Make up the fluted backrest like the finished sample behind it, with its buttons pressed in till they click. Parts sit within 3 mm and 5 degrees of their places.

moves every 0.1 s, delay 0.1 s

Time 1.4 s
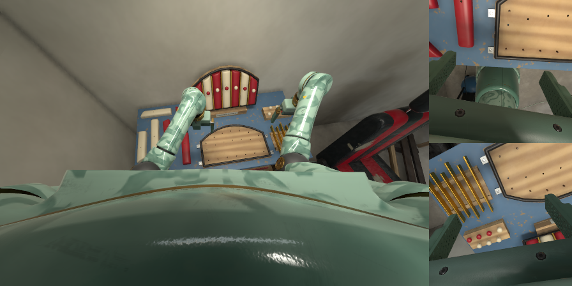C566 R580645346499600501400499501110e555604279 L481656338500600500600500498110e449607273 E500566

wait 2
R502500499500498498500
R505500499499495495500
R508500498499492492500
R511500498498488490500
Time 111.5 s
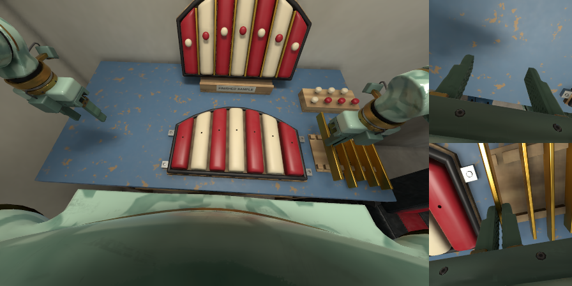C566 R584602299500600500600500494006e632557246 L407592313500600499600500494068e361537259 E503566

R441496510e476507559
R441499509e472500558
R441501509e468497556
R444505509e466496549
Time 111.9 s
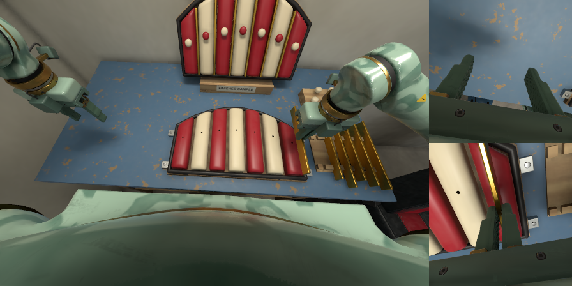C566 R563599303501600500600499494006e622562271 L407593313500600499600500494068e361537259 E503566

R451510507e467497539
R469515504e480499522
R487518502e493501507
R497513500e500502499
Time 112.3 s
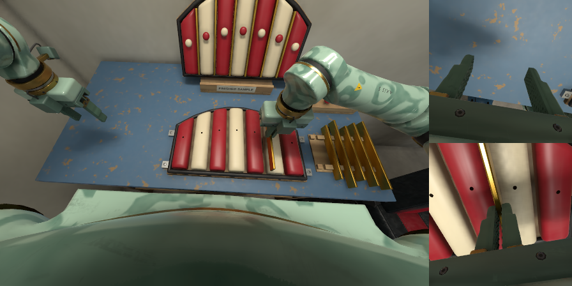C566 R541603306501600500600499495006e610560288 L407593313500600499600500494068e361537259 E503566

hold
hold
hold
R500500500
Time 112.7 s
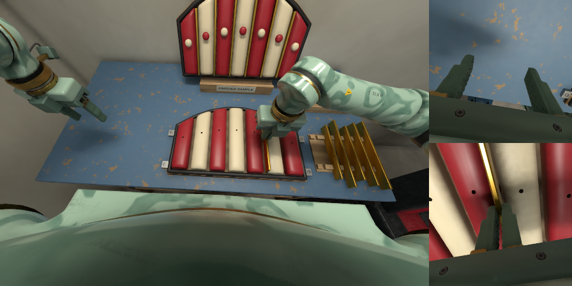C566 R540607307500600500600500494006e609561287 L407593314500600499600500494068e361537259 E503566

R500502500
R500504500
R500505500
R500505500
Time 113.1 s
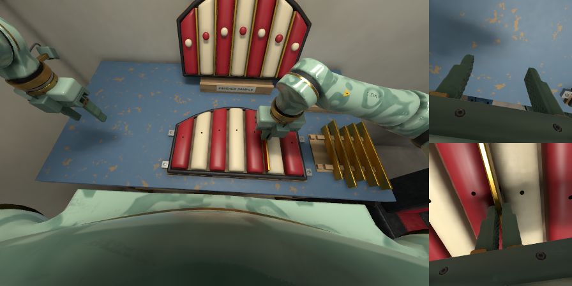C566 R540608307500600500600500494006e609561287 L407593314500600499600500494068e361537259 E503566

R500504500
R500504500
R500504500
R500504500
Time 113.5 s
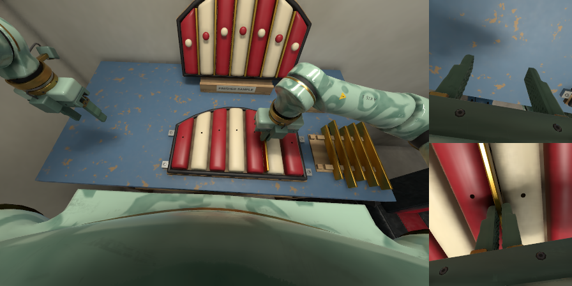C566 R540610307500600500600500495006e609562287 L407593314500600499600500494068e361537259 E503566

R500503499
hold
R500500499500500500510
R500499500500500500506
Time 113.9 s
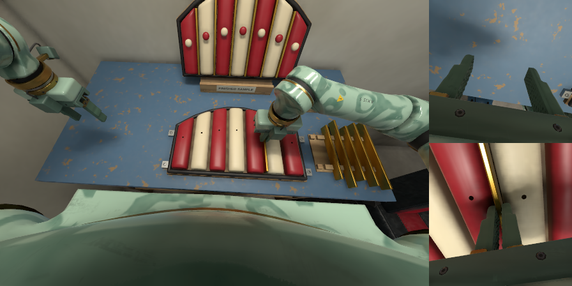C566 R540611307500600500600500494006e609563286 L407593314500600499600500494068e361537259 E503566

hold
hold
hold
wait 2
R500489499
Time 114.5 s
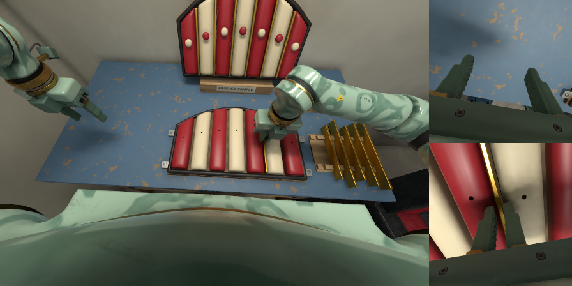C566 R540611307500600500600500494012e609563286 L407593314500600499600500494068e361537259 E503566

R504478499500500500510
R519473498
R537475495
R552483493
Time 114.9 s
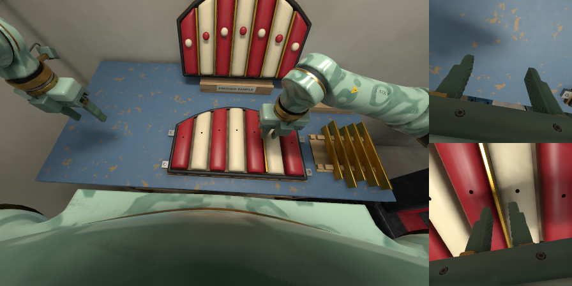C566 R541605307500600500600500495022e612558286 L407593314500600499600500494068e361537259 E503566

R560493492
R563498492
R563499492
R562500492
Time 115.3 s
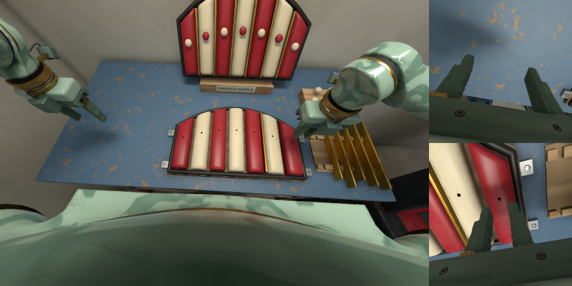C566 R567599303500600500600500494022e628550265 L407593314500600499600500494068e361537259 E503566

R562500492
R563500492
R562502492
R557510492
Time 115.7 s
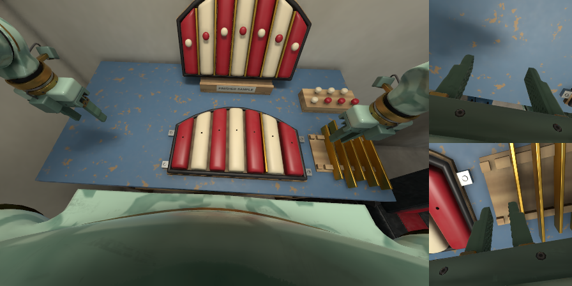C566 R593599300499600500600501495022e636539241 L407593314500600499600500494068e361537259 E503566

R549518493
R531522495
R514521498
R504513499
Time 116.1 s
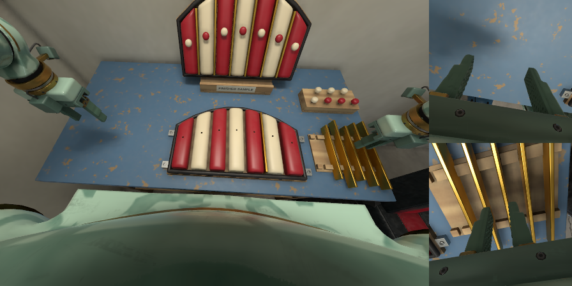C566 R613606297499600500600501495022e636533231 L407593314500600499600500494068e361537259 E503566

R500504500
hold
hold
hold
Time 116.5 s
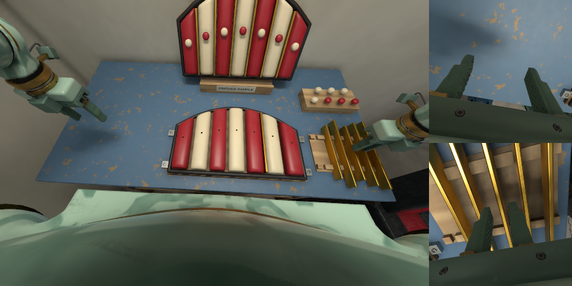C566 R614609297500600500600500494022e636534231 L407593314500600499600500494068e361537259 E503566

R500505500
R500510499
R500512499
R500510500
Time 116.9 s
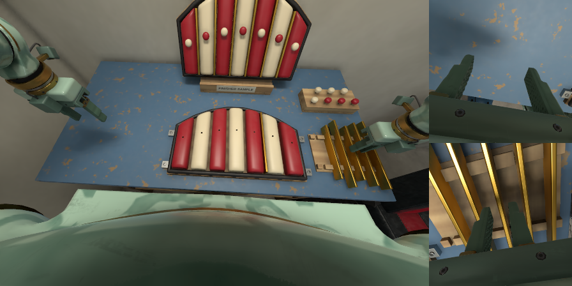C566 R614612297500600500600500495022e636534232 L407593314500600499600500494068e361537259 E503566

R499506500
hold
hold
R500499500500500500496
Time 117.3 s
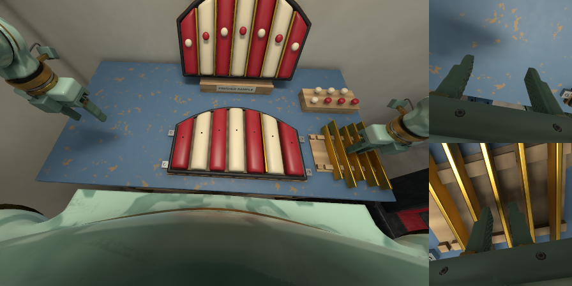C566 R614615297500600500600500494022e636535232 L407593314500600499600500494068e361537259 E503566

hold
hold
R500500499500500500482
hold
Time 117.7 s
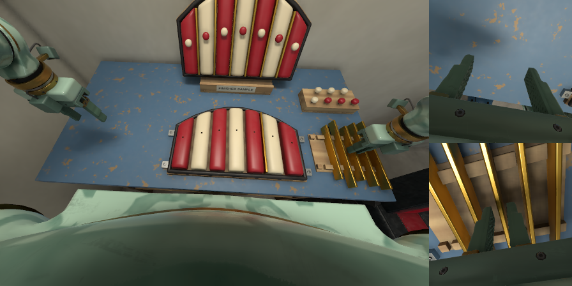C566 R614614297500600500600500494007e636535233 L407593314500600499600500494068e361537259 E503566

hold
hold
R500500500
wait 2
R500488500
R499476500
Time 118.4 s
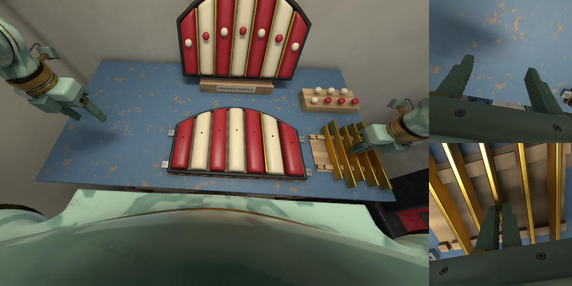C566 R614614297500600500600500494006e636535233 L407593314500600499600500494068e361537259 E503566

R493468501
R483467501
R463475503500500500500
R445486505
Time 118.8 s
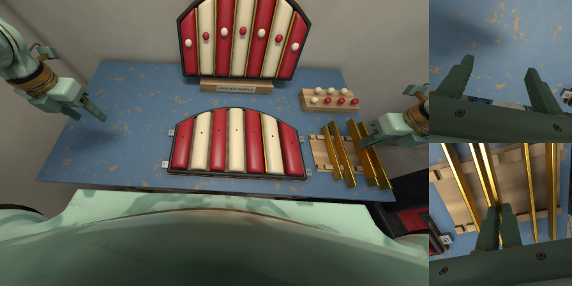C566 R609601298500600500600500494006e636533231 L407593314500600499600500494068e361537259 E503566

R436494505
R434498505e493528548
R433500505e487527556
R434501505
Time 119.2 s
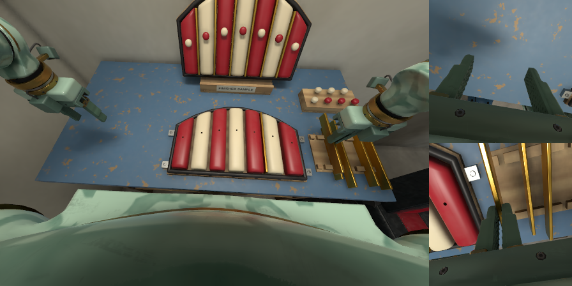C566 R582599300500600500600500494006e635542246 L407593314500600499600500494068e361537259 E503566

R437504505
R443509504
R462515502
R483519501
